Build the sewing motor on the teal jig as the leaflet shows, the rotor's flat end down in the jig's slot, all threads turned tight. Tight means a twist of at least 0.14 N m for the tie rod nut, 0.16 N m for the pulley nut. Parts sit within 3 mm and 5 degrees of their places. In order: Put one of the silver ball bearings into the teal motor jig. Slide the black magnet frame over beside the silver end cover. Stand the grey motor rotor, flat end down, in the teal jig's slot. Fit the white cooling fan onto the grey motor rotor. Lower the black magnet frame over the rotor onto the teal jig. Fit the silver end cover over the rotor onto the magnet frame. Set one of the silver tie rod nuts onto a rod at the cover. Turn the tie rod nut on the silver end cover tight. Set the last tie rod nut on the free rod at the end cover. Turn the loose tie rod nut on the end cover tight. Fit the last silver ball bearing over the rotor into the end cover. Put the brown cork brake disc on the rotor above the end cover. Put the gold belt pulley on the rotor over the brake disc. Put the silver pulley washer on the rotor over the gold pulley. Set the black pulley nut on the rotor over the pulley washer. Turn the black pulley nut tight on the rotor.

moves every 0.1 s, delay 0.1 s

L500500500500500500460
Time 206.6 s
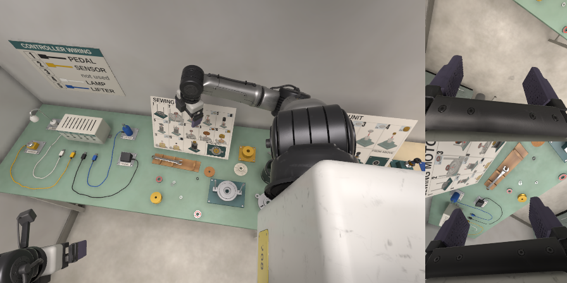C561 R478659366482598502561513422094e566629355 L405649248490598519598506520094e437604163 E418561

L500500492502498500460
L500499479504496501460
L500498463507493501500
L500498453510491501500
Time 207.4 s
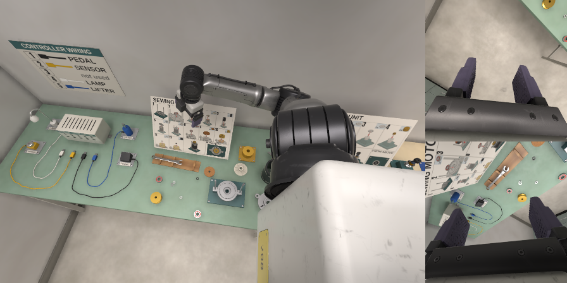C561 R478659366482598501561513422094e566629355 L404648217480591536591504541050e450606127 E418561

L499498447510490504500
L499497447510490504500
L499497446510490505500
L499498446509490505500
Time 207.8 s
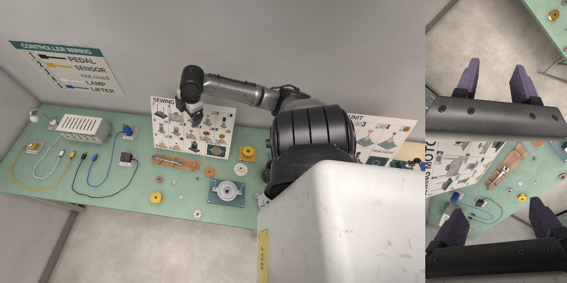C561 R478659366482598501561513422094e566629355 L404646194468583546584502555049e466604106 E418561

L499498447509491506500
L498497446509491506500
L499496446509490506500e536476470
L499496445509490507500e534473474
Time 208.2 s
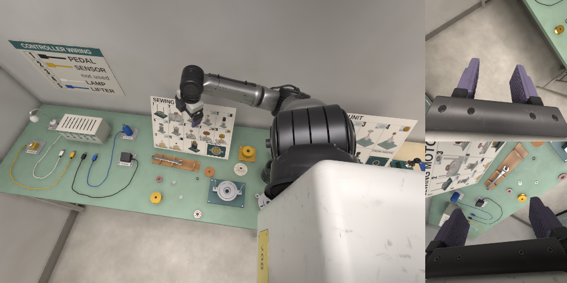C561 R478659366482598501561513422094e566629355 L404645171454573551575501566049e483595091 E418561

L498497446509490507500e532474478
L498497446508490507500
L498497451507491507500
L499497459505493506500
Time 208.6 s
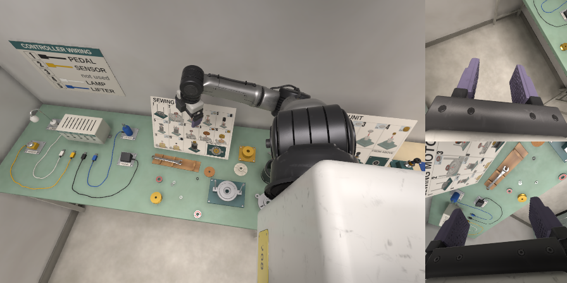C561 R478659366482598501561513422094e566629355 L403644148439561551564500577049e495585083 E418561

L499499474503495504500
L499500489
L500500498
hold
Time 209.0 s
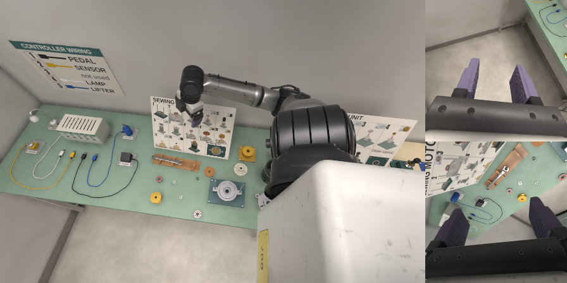C561 R478659366482598502561513422094e566629355 L403643141435557550561500579049e498582082 E418561

hold
B499500498
B495500491
B490500482
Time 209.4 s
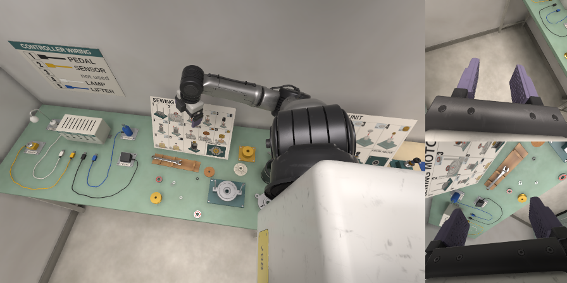C561 R479659366482598502561513422094e567629354 L403643142435557551562500579049e497582082 E418561

B485500472
B481499463
B476499455
B471498448
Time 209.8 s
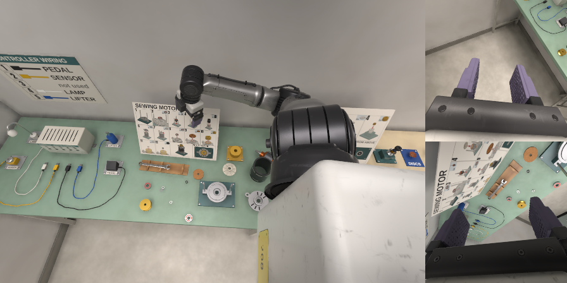C561 R483656369482598503557513419094e570627353 L397641149438557553565500576049e489580085 E418561

B467496441
B464494434
B461492430
B458489425
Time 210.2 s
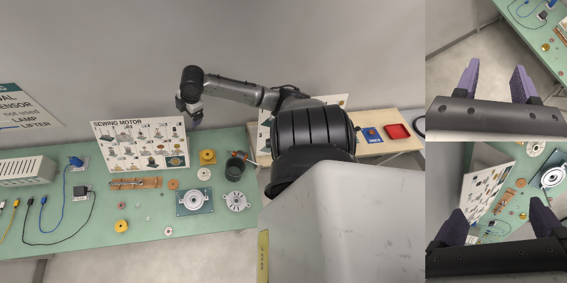C561 R489659369482598502557513419094e576629354 L402643149438557553565500576049e494582085 E418561

L501501500 B456486422
B455483419
B456480417
B458477418
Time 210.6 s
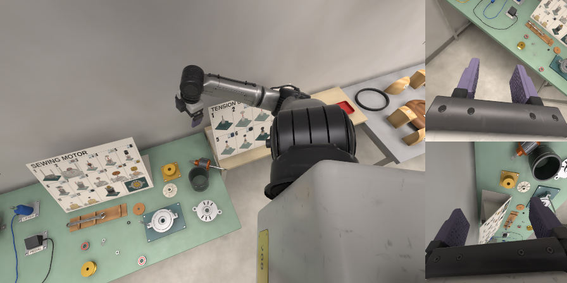C561 R490659372482598502557513419094e577629356 L402643152438557554566500576049e494582088 E418561

B460475419
B462474421
B465473424
B470472427
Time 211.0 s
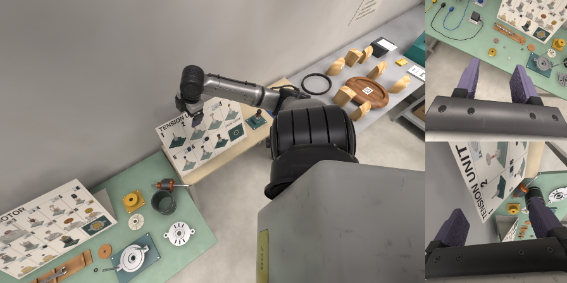C561 R490659371482598502557513419094e577629354 L403643150438557553565500576049e494582086 E418561

B474473432
B478475439
B482477445
B485480452
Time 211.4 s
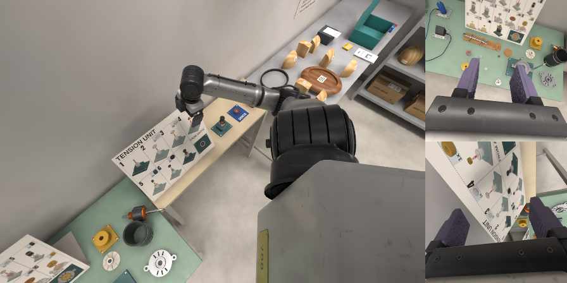C561 R483659372482598502558513419094e570629356 L397643151438557553565500576049e489582087 E418561

B488483460
B492486469
B495490478
B496495487
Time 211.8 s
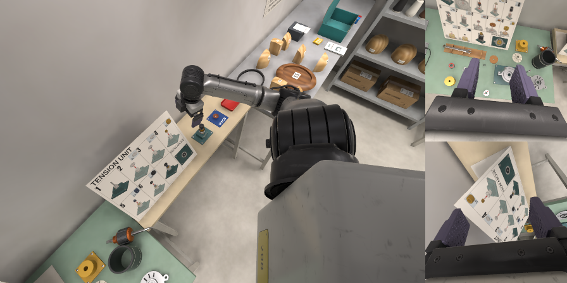C561 R478656366482598502560513421094e565626352 L398640142436557551563500578049e492579081 E418561

hold
hold
hold
hold
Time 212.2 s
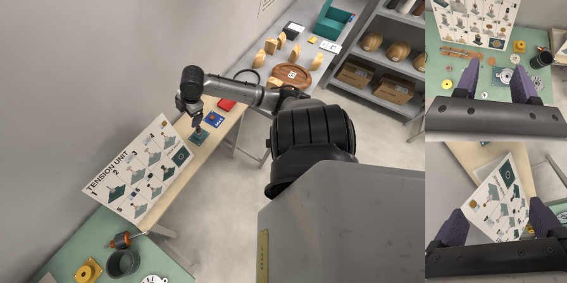C562 R474660365482598502560513421094e562630352 L397644141436557551562500579049e491583081 E418561

hold
hold
R500501500 L500501500
R500506500e500506500 L500506500e500506500
R500513500e500514500 L500513500e500514500
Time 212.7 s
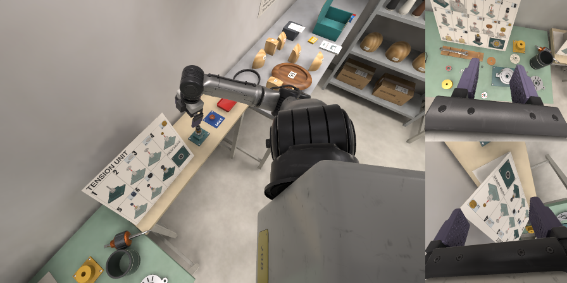C562 R474660365482598502560513421094e562631352 L397644141436557551562500578049e491584081 E418561

R500521500e500520500 L500521500e500520500
R500525500e500522499 L500525500e499523501
R500525500e500522499 L500525500e499523500
R501522500e501522499 L501522499e500521500
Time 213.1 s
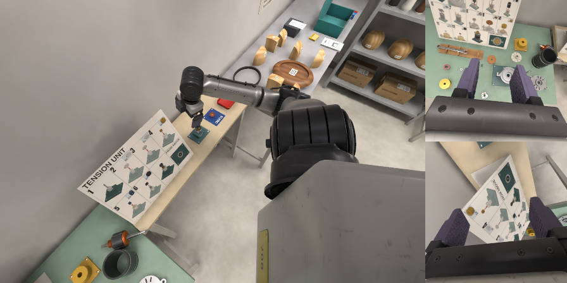C561 R476663367482598501561513422094e564633355 L401647142435557550561500579049e496587083 E418561

R501522500e501522499 L500521499e500521500
R500521500e500521500 L500521500e500521500
R500520500e500521500 L500521500e500521500
R500516500e500519502 L500517500e501519499
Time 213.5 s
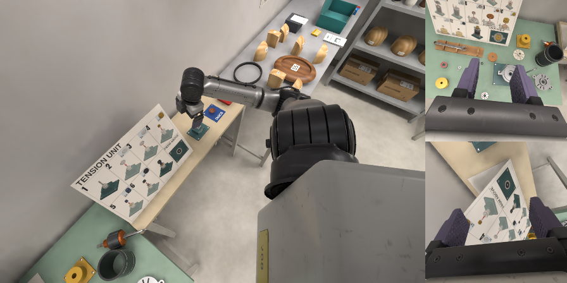C561 R476663368482598502561513422094e564633355 L400647143435557550562500579049e494586084 E418561

R500509500e499514502 L500509500e502513499
Re499506501
R499500500
hold
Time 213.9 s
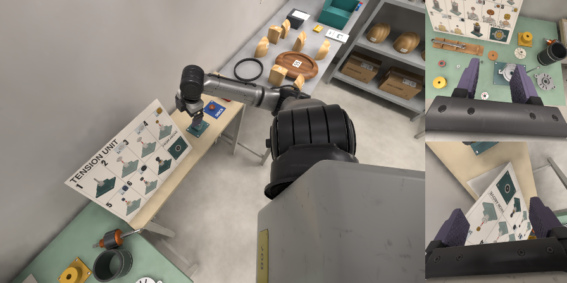C561 R478656369482598502562513422094e566627358 L404641144435557550561500579049e499580085 E418561

hold
hold
E506500
E522500
E545500
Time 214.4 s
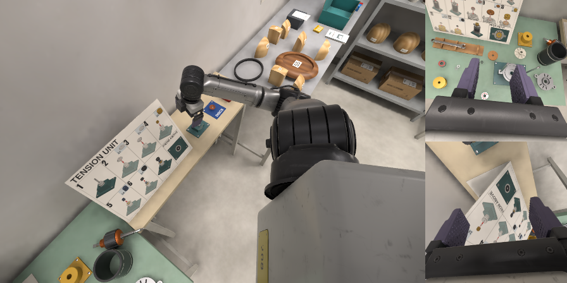C561 R478657369482598502562513422094e566627358 L404641144435557550561500579049e499580085 E419561

E572500
E598500
E623500
E643500
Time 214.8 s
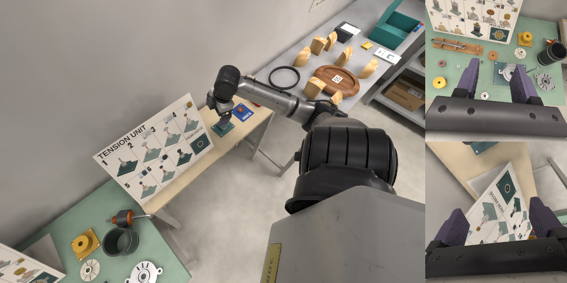C561 R504658369483598505543513411094e587629339 L382643165447557563577500564049e462582088 E437561

E659499
E670499
E675499
E676500
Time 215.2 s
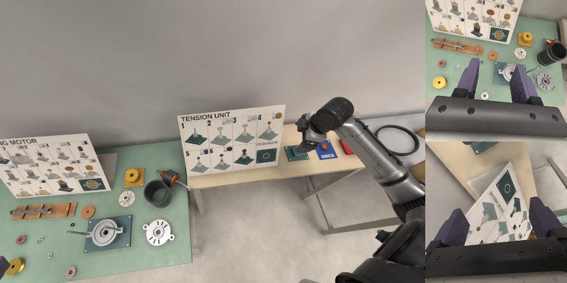C561 R583660342489598514484513402094e634631269 L367645246493557582600500508049e387584136 E476561

E670500
E660500
E645500
E625500
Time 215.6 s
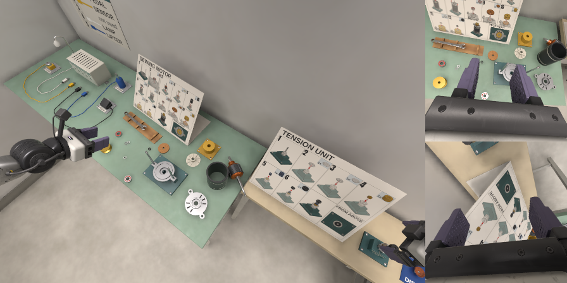C560 R631658258502598518421513440094e619629170 L407643336551557564578500438049e347582242 E518561

E601500
E574500
E545500
hold
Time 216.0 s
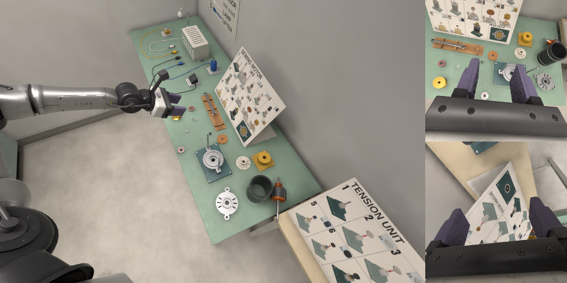C561 R627660183511598515402513488094e572630114 L473644363576557530536500407049e374583312 E542561

hold
hold
hold
hold
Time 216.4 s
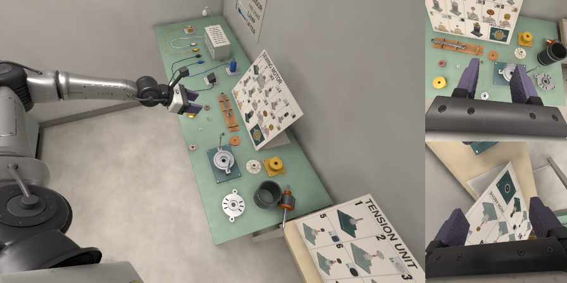C561 R621661172512598513401513498094e558631109 L487645368579557521526500403049e383584328 E545561

hold
L496510506500498500500
L492522512500497500500
L489534516500496500500
L488541518500494500500
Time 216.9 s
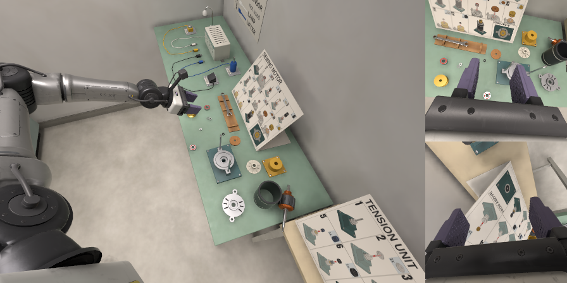C561 R621661172512598513401513499094e558631109 L485654372578557524530500404049e385588329 E545561

L488545515500493500500
L488546511500493500500
L489548505500493501500
L490549500500493501500
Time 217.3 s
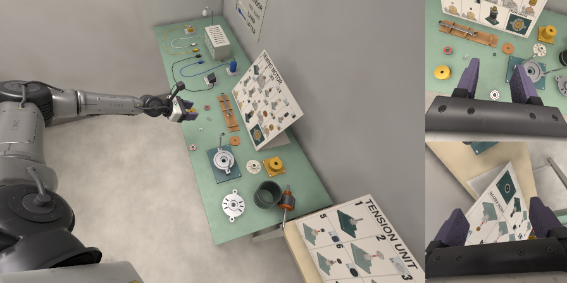C561 R621661172512598513401513499094e558631109 L480674377575558532539500408049e388601327 E545561

L493547495500493500500
L494548489500493500500
L497546484500493500500
L498543482500493500500
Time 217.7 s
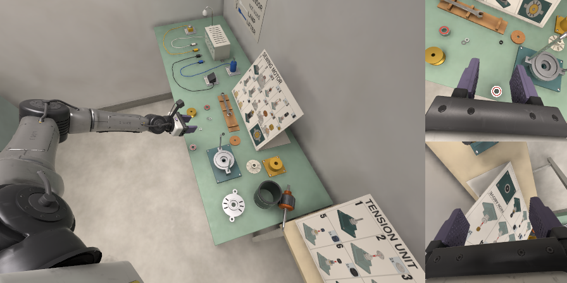C561 R621661172512598513401513499094e558631109 L478694373572558539548500412049e392613324 E545561

L499535483500495500500
L499526485500496501500
L500513492
hold
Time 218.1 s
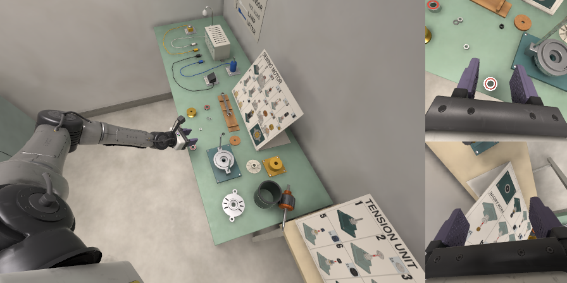C561 R621661172512598513401513499094e558631109 L478705366569558544554500416049e395619322 E545561

hold
hold
L501510500
L501520500500500499500
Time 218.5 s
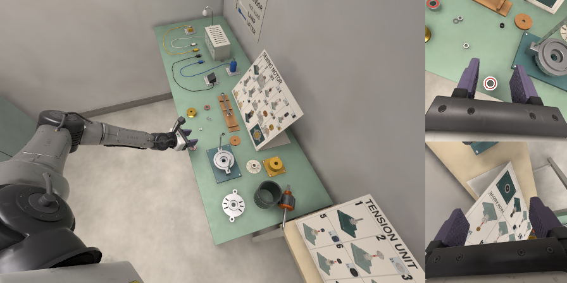C561 R621661172512598514401513499094e558631109 L478706367569558544554500416049e396620321 E545561

L501525498
L500526499
L500532501
L500536501
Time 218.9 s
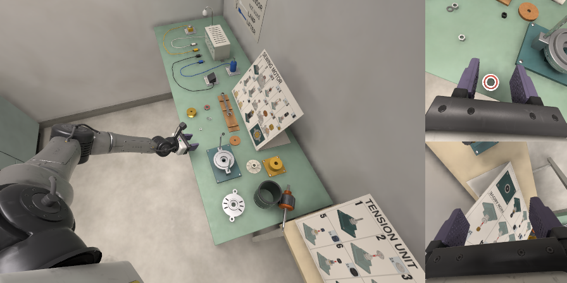C561 R621661172512598513401513499094e558631109 L478719367569557544554500416049e402630317 E545561

L501526500
L500512500
hold
L499501500
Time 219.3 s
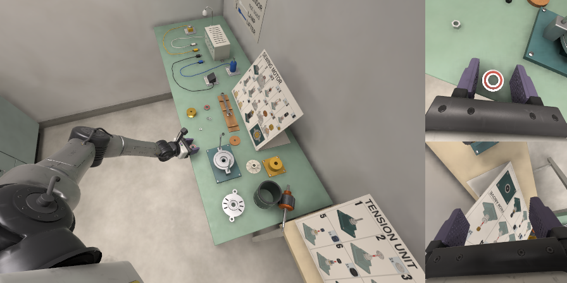C561 R621661172512598513401513499094e558631109 L478726367569557544554500416049e408633317 E545561

L500500500500500500460
L501500500500500500460
L500500500500500500460
L500500500
hold
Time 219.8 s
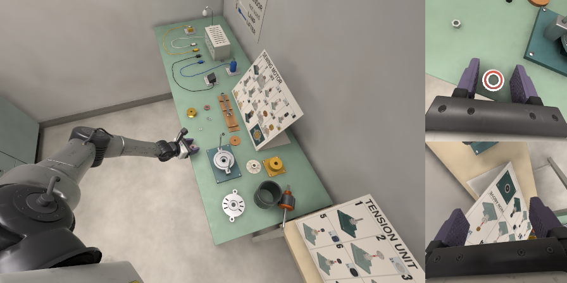C561 R621661172512598513401513499094e558631109 L478726366569557544554500416040e408633317 E545561

L500500500500500500460
hold
hold
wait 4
L500489500
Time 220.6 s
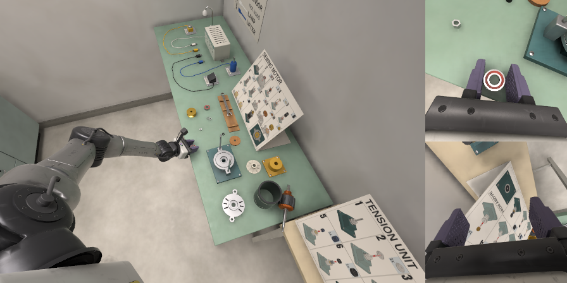C561 R621661172512598513401513499094e558631109 L478726367569557544554500416034e408633317 E545561

L500476500
L498468501
L499464501
L501461500e478477507
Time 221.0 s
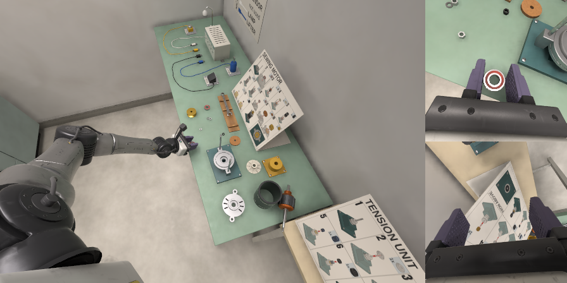C561 R621661172512598514401513499094e558631109 L478714367569558544554500416034e398628316 E545561

L502458500e484464520
L501457501
L500456500
L499455499
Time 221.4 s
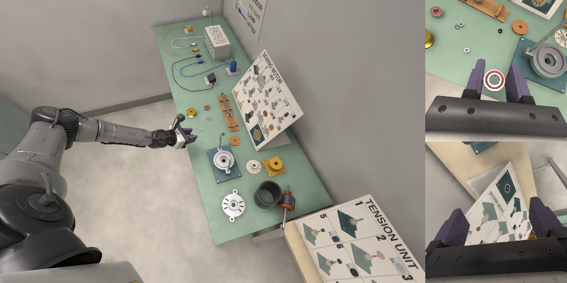C561 R621661172512598514401513499094e558631109 L478695366569557544554500416034e392611324 E545561

L500455500
L500458500
L500466500
L500476500
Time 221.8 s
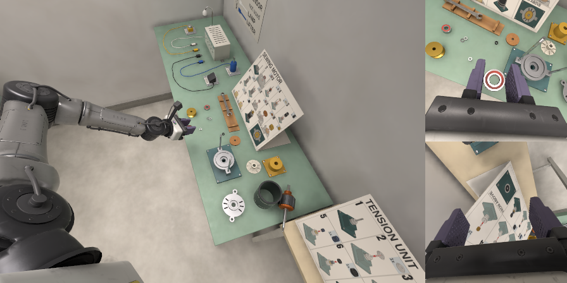C561 R621661172512598514401513499094e558631109 L478677366569557544554500416034e387597328 E545561

L501488500
hold
hold
hold
hold
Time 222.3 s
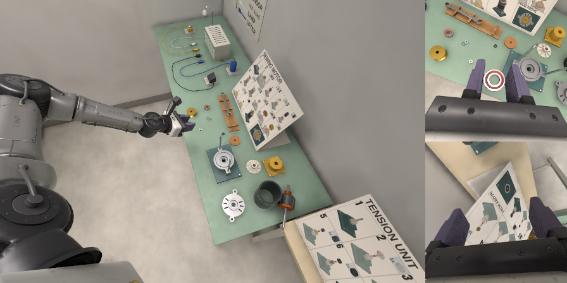C561 R621661172512598513401513499094e558631109 L478674366570557544553500415034e387594328 E545561

hold
L500500501
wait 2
L501500500
hold
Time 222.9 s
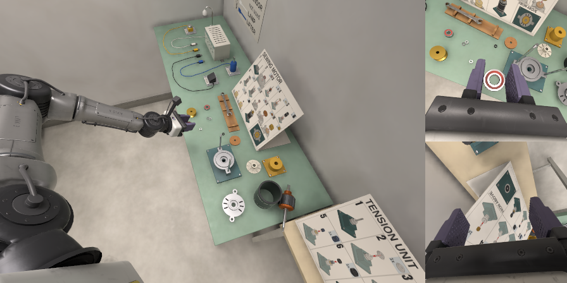C561 R621661172512598513401513499094e558631109 L478674367570557544553499415034e387595328 E545561

hold
B501500494
B500499481
B499499465
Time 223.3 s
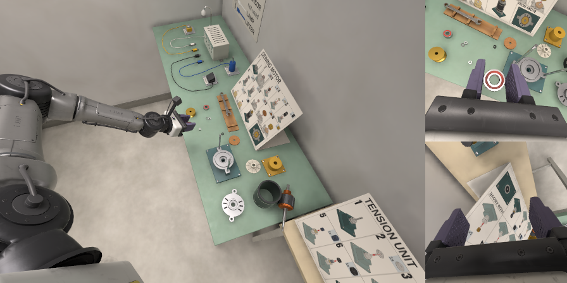C561 R620661170513598513401513500094e557631108 L481674367570557542552500415034e389595330 E545561

B499499451
B500498441
B500498433
L501500500 B499498429
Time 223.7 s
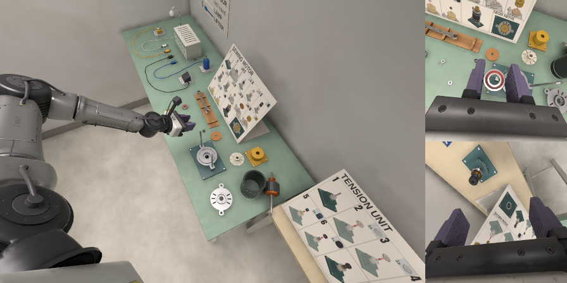C560 R623658167513598513401513503094e558628107 L489671368571557541550500413034e396592333 E545561

B499498429
B499498433
B500498441
B500498452
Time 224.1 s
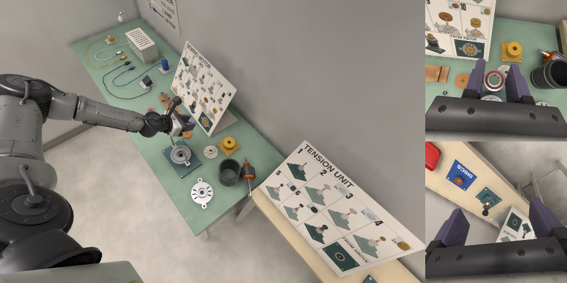C561 R624659167513598513401513501094e559630106 L487673365571557542551500414034e394593330 E545561

B500499465
B500499480
hold
hold
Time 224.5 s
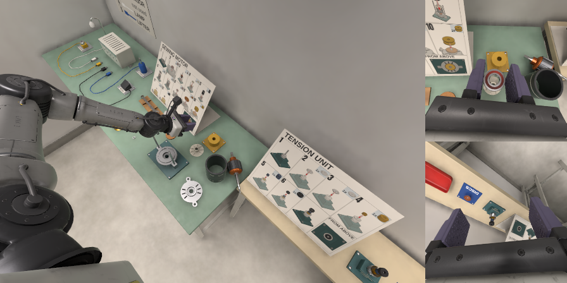C561 R624657170512598514401513498094e562627107 L480671364569557544554500416034e389591325 E545561

hold
hold
hold
L489501494500498500500
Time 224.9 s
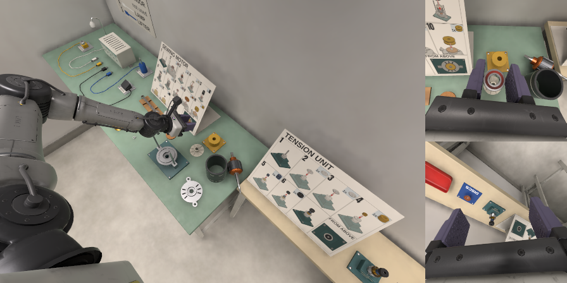C561 R624657170512598514401513498094e562627107 L480671364569557544554499416034e389591325 E545561

L476502487500496500500
L464503480500494500500
L459504476500493500500
L457506475500493500500
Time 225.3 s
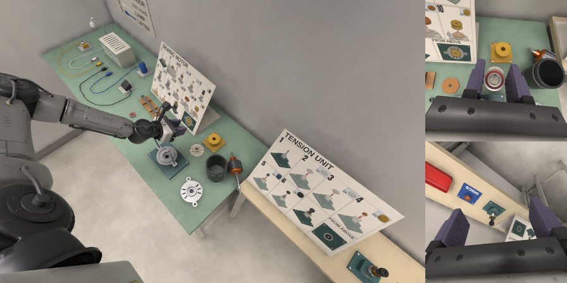C561 R624657170512598514401513498094e562627107 L466672356565557550561500421034e382585321 E545561

L457510476500493500500
L462520479500494500500
L469532483500495500500
L480543488500496500500
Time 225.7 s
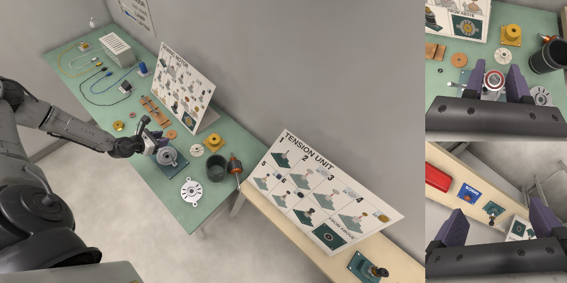C561 R624657170512598514401513498094e562627107 L450680347560557555568500426034e379584319 E545561

L488547492
L494543496
L496537498500499501500
L497528499
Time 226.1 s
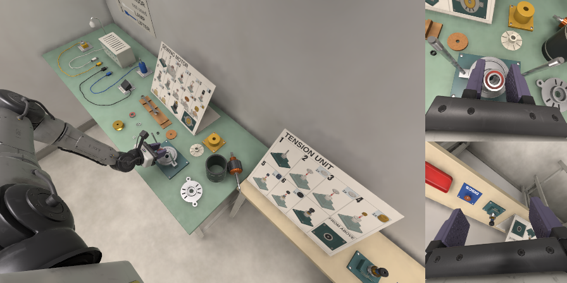C561 R624657170512598514401513498094e562627107 L446699345559557557569500428034e382599316 E545561

L498519499
L498511500
L499506500
hold
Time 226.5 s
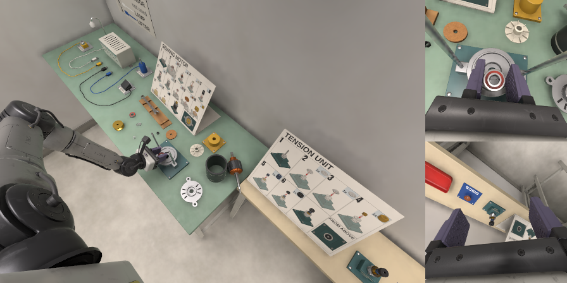C561 R624657170512598514401513498094e562627107 L446705344559558557570500428034e384604315 E545561

hold
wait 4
L499499500
hold
hold
